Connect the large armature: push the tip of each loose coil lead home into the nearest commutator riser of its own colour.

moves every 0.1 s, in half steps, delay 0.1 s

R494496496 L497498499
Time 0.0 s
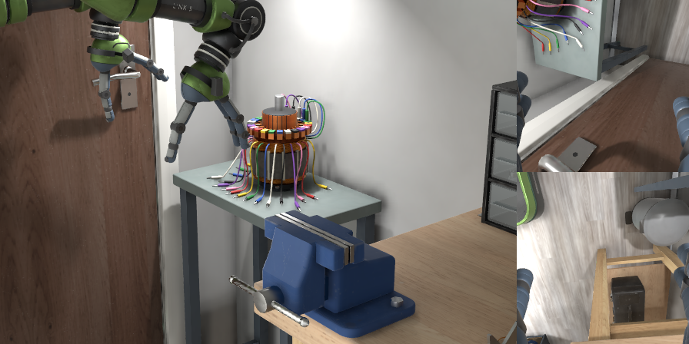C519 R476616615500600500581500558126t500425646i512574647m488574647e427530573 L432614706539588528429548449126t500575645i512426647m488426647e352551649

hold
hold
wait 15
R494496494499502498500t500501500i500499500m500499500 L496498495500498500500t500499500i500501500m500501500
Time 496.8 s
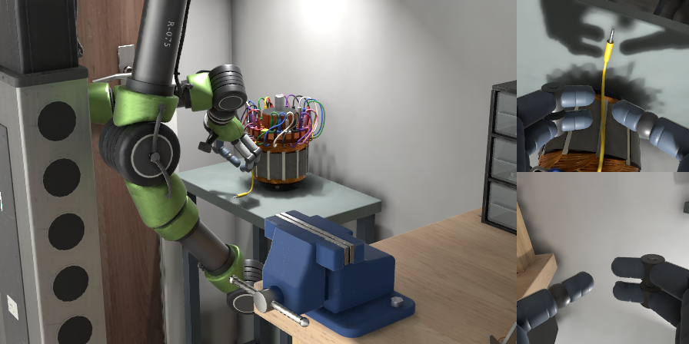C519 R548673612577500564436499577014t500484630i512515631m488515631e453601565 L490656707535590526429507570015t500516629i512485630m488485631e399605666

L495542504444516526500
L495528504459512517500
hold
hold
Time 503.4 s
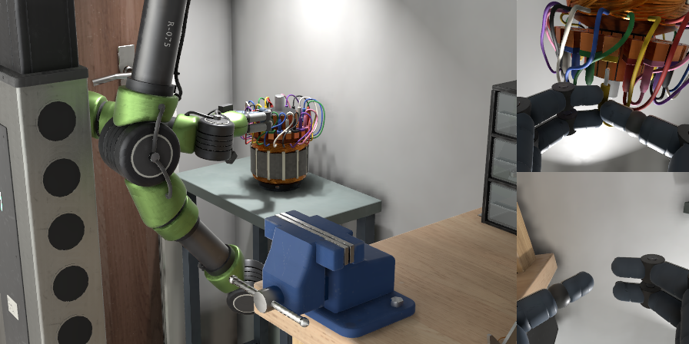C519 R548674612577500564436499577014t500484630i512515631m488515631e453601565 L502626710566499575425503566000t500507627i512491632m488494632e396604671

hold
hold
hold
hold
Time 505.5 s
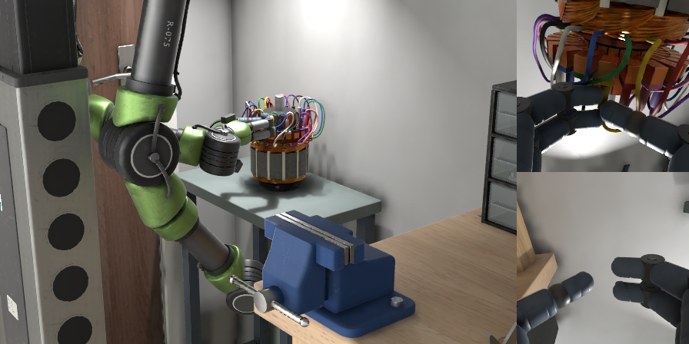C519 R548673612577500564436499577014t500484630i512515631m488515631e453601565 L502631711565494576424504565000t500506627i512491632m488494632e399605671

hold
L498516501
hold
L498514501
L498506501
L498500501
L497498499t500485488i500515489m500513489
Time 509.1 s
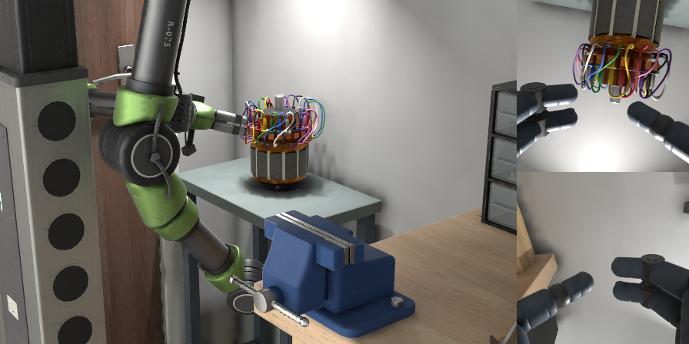C519 R548673612577500564436499577014t500484630i512515631m488515631e453601565 L486627693572533561434504575040t500529629i512472630m488472630e381599684

done
